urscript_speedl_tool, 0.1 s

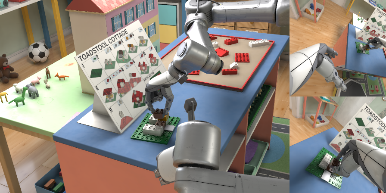R 5 638 1075, 0 100 1, -94 0 34, 14, tips 15 30 134, 17 71 135, 7 48 68, -11 47 60. L 68 540 682, 49 57 66, 84 -50 -19, 104, tips 9 10 133, 25 -112 135, 6 -113 135, -11 -113 131. Base. Camera 716, -3 48 88, 100 7 0

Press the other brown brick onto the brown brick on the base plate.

speedl(in_tool([0.000, 0.000, 0.000, 0.00, 0.00, 0.00]), a=5) # right
rq_move(255) # right
set_thumb([0.000, 0.000, 0.000]) # right
set_index([0.000, 0.000, 0.000]) # right
set_middle([0.000, 0.000, 0.000]) # right
set_ring([0.000, 0.000, 0.000]) # right
speedl(in_tool([0.000, 0.000, 0.000, 0.00, 0.00, 0.00]), a=5) # left
rq_move(0) # left
set_thumb([0.000, 0.000, 0.000]) # left
set_index([0.000, 0.000, 0.000]) # left
set_middle([0.000, 0.000, 0.000]) # left
set_ring([0.000, 0.000, 0.000]) # left
set_base([0.000, 0.000, 0.00])
